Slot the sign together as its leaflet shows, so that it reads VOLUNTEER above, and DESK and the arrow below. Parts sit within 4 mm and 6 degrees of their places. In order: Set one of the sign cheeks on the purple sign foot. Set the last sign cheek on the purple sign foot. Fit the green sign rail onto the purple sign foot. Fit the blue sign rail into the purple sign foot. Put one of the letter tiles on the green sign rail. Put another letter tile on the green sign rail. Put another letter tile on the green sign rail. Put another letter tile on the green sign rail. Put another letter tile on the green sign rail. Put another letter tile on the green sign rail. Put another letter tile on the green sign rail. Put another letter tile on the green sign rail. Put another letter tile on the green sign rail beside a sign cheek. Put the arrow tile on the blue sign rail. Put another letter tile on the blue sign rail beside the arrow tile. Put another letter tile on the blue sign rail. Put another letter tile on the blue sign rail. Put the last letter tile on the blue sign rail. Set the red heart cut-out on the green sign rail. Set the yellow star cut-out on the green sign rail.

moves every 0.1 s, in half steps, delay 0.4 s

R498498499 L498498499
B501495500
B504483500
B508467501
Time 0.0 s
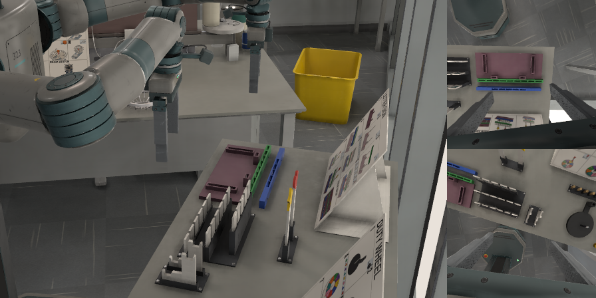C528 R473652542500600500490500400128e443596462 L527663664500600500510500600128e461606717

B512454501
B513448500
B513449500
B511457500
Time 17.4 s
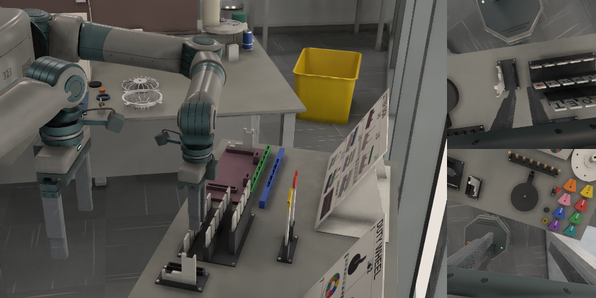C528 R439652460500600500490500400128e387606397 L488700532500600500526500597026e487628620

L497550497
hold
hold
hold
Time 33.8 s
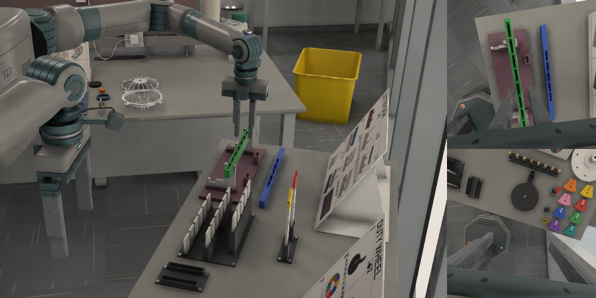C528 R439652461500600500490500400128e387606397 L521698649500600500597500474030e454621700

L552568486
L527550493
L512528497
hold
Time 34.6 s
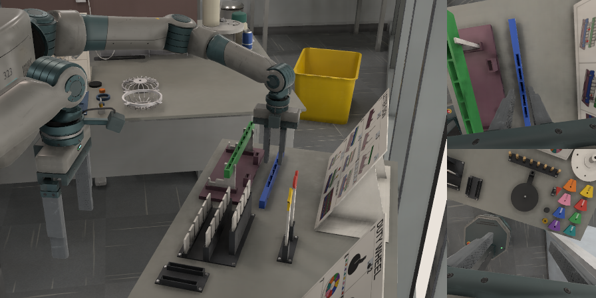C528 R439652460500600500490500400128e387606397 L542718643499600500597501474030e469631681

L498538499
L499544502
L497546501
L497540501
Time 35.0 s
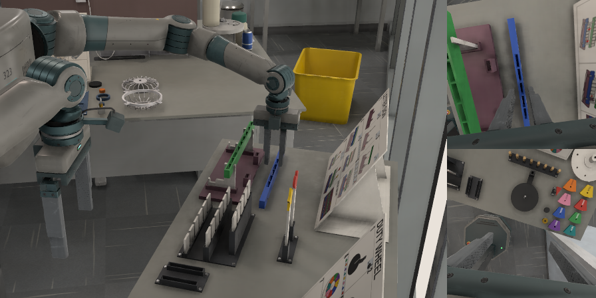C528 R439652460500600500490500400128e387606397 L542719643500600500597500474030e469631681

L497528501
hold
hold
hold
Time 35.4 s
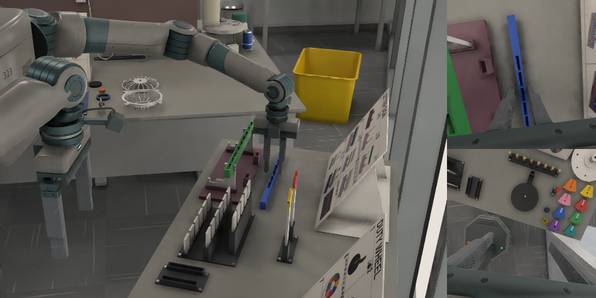C528 R439652460500600500490500400128e387606397 L543726643500600500597500474030e469635680

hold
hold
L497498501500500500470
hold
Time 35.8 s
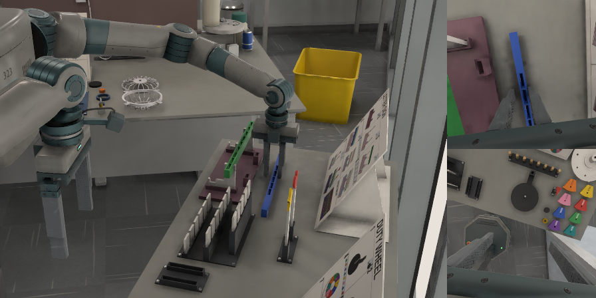C528 R439652460500600500490500400128e387606397 L543729643500600500597500474030e469637679

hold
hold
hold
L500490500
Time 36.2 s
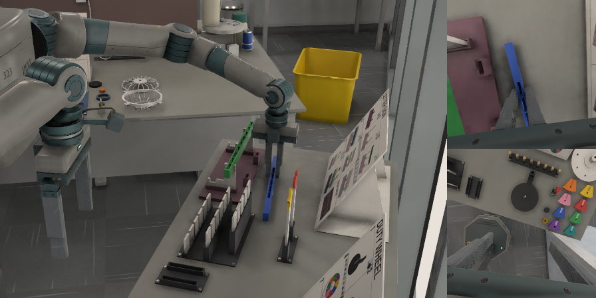C528 R439652460500600500490500400128e387606397 L542729643500600500597500474015e469637679

L500478500e503484499
L500448500
L497416501
L497386501
L497368501
L489362504e492434523
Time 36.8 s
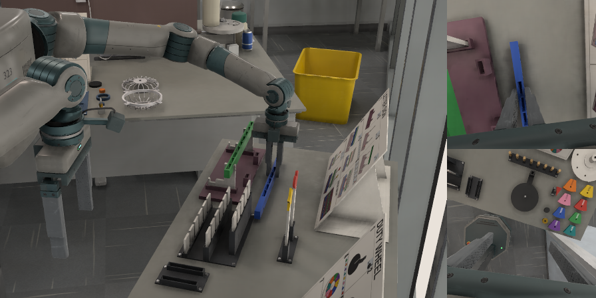C528 R439652460500600500490500400128e387606397 L543727643500600500597500474015e469636679

L477364512e487434529
L450386528e469444550
L420420545e445460572
L396454560
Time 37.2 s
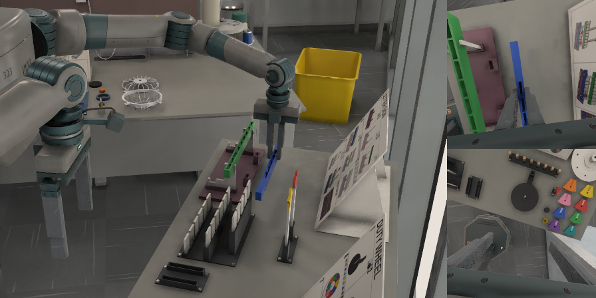C528 R439652460500600500490500400128e387606397 L543710643500600500597500474015e468629682

L383476570
L377492572
L377502572
L390526562
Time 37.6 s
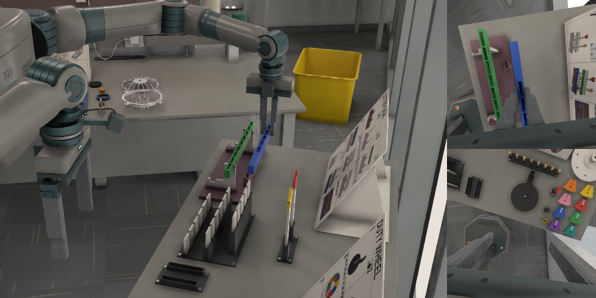C528 R439652460500600500490500400128e387606397 L535693647501600501597499474015e464619690

L415556547
L445584530e462526525
L472602514e489530506
L489598506e502528496
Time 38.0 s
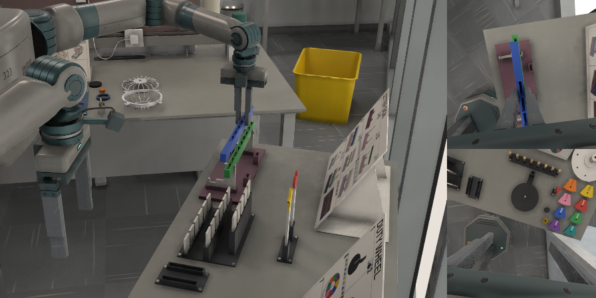C528 R439652461500600500490500400128e387606397 L516692658501600500597499474015e448618705

L495580502
L497552501
hold
hold
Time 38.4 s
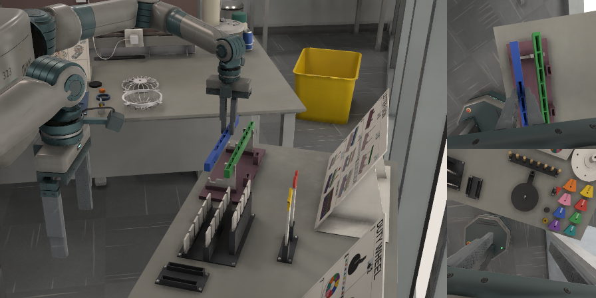C528 R439652461500600500490500400128e387606397 L508705663500600500597500474015e440621711

hold
hold
L498500499
L498508499
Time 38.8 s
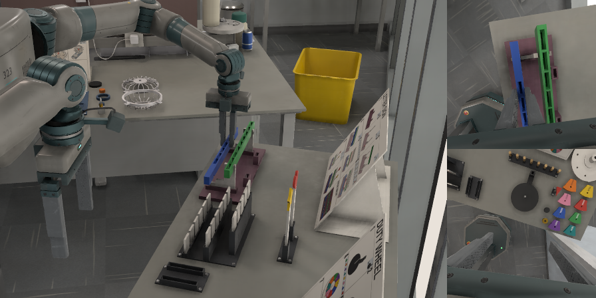C528 R439652461500600500490500400128e387606397 L508714663500600500597500474015e440625711

L496518498
L496522498
L498522499
L498524499498500499500
L498528499
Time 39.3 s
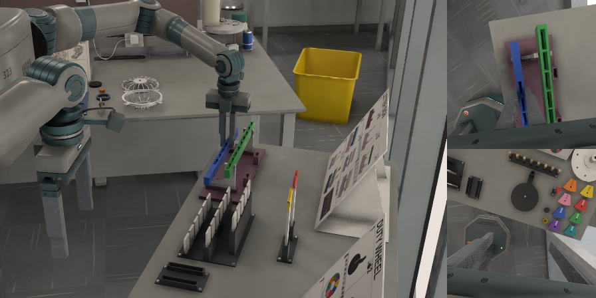C528 R439652461500600500490500400128e387606397 L508714663500600500597500474015e440625710

L498528499
L498522499
L498518499
hold
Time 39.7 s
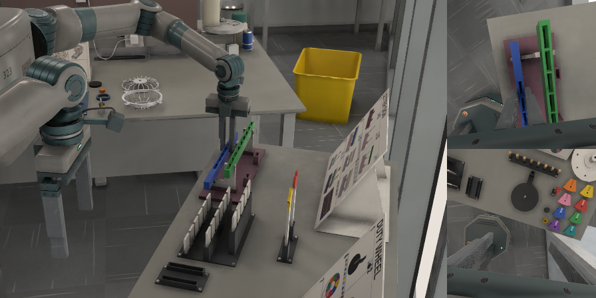C528 R439652461500600500490500400128e387606397 L508718663500600500597500474015e441626710

hold
L497506501
L497496501
L497482501
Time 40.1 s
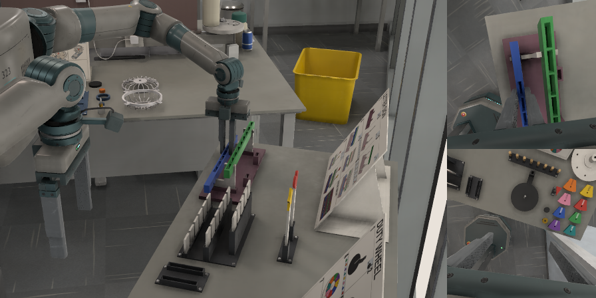C528 R438652460500600500490500400128e387606397 L508720663500600500597500474015e441627710

L497472501
L499466506
L501468513
L504478520
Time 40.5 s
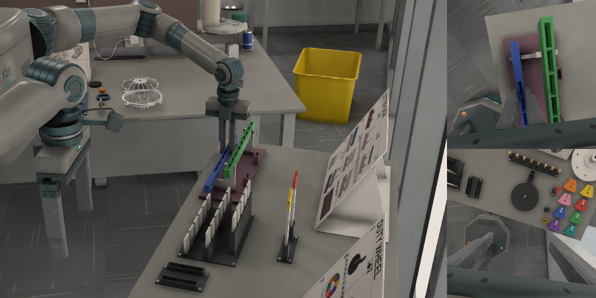C528 R439652460500600500490500400128e387606397 L508720663500600500597500474015e441628710

L504486524
L504492520
L501494512
hold
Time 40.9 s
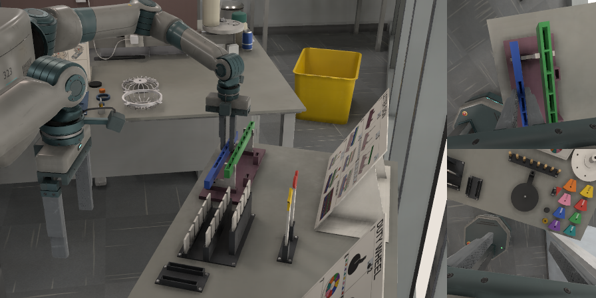C528 R439652461500600500490500400128e387606397 L508717664500600500597500474015e440626711

hold
hold
hold
L498506499497498501500
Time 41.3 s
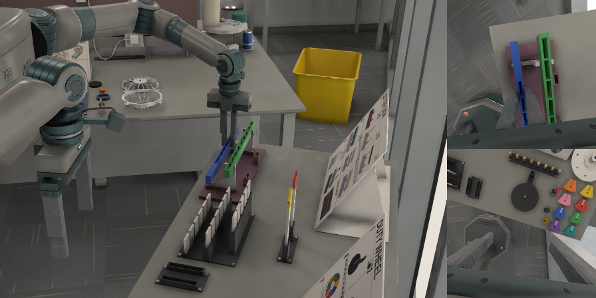C528 R439652461500600500490500400128e387606397 L509715667500600499597500474015e439625711

L498514499
L498518499
L498518499500500500500
L498522499
L498526499
L498526499
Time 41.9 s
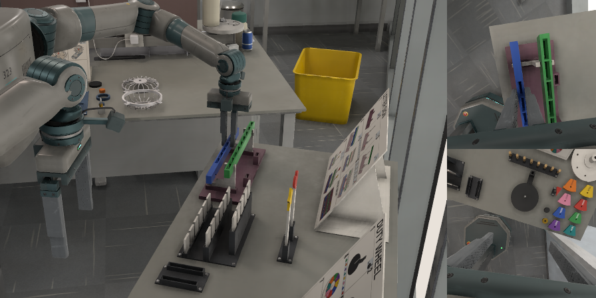C528 R439652461500600500490500400128e387606397 L509716667500600499597500475015e439626711

L497522501e510504493
hold
hold
hold
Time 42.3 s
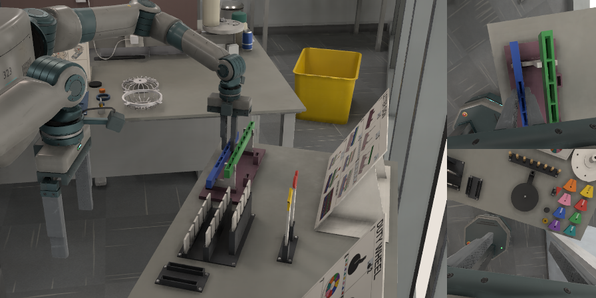C528 R439652461500600500490500400128e387606397 L509720667500600499597500475015e440627711

L498500499
hold
hold
L498502499500500500511
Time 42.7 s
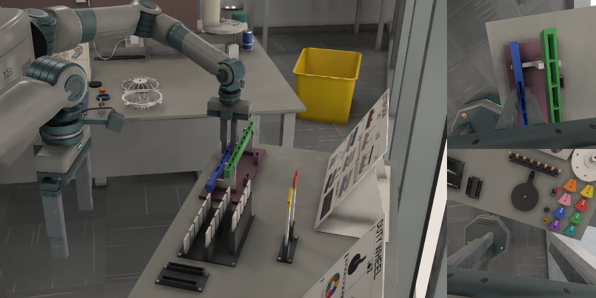C528 R439652461500600500490500400128e387606397 L509722667500600499597500475015e440628710

hold
hold
hold
L498488499
L498470499
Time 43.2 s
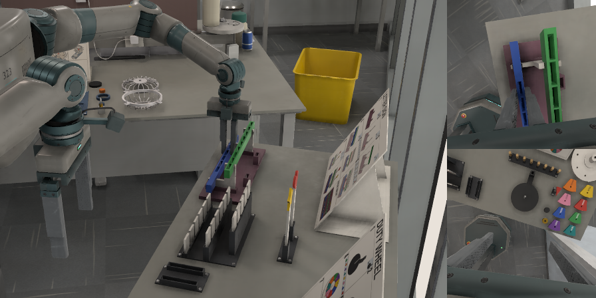C528 R439652461500600500490500400128e387606397 L509722667500600499597500475026e440628710

L498438499
L499402497
L496388476500500500494
L492396441
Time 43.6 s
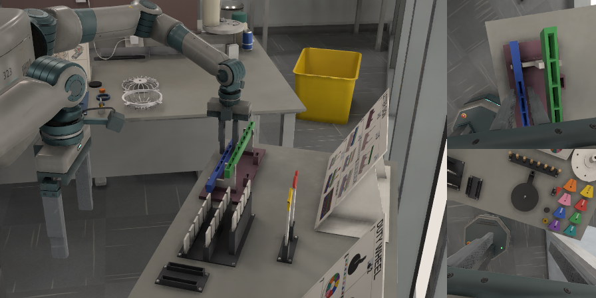C528 R439652461500600500490500400128e387606397 L509722667500600499597500475026e440628710

L489424403e540478474
L487458373e558488460
L486484357
L484498348
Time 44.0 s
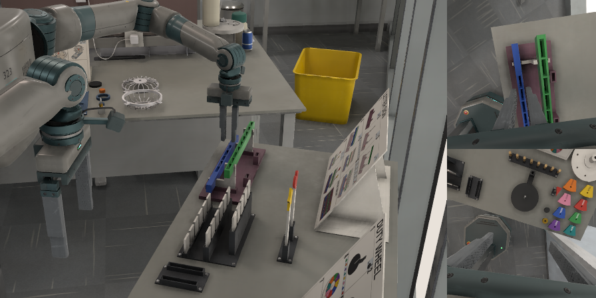C528 R439652461500600500490500400128e387606397 L509708665500600499597500475020e439624712

L482502347
L482502347
L484504348e584510411
L484504348
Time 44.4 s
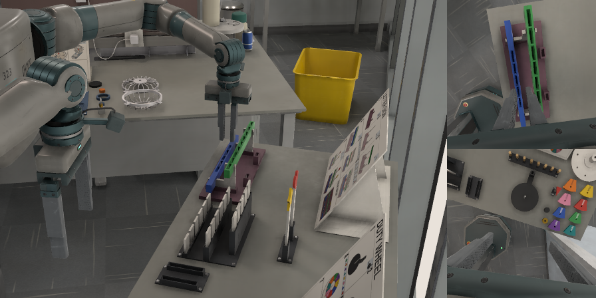C528 R439652461500600500490500400128e387606397 L507702646500600500597500475020e446621707

L484504348
L484504348
L484504348
L484504348
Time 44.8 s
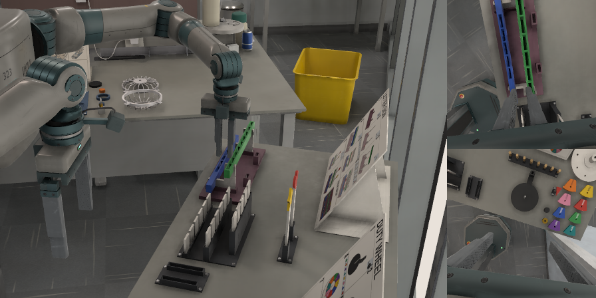C528 R439652461500600500490500400128e387606397 L505702622500600500597500475020e459623695

L484504348e563510375
L484504348498502499500
L484518361
L487544384
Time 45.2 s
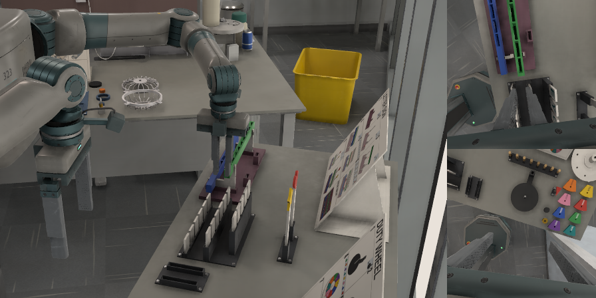C528 R439652460500600500490500400128e387606397 L503703597500600500597500475020e471625679

L489566418
L492572455
L495558482
L497534497
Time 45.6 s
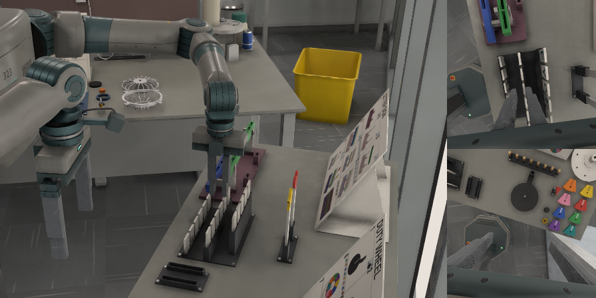C528 R439652460500600500490500400128e387606397 L501705574500600500597500474020e481627659

hold
hold
hold
hold
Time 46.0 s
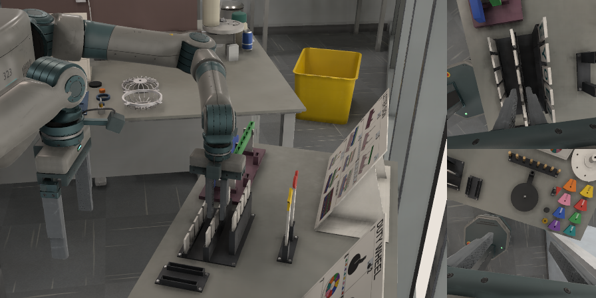C528 R439652460500600500490500400128e387606397 L500715566499600500597500474020e483634648

hold
hold
hold
hold
hold
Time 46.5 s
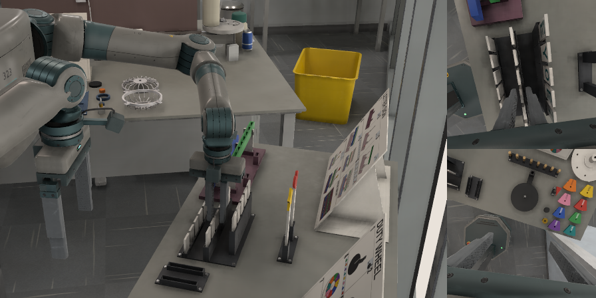C528 R439652460500600500490500400128e387606397 L500717566500600499597500474020e483636648

L498498504500500500479
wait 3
L499490502
L499476502
L499448502
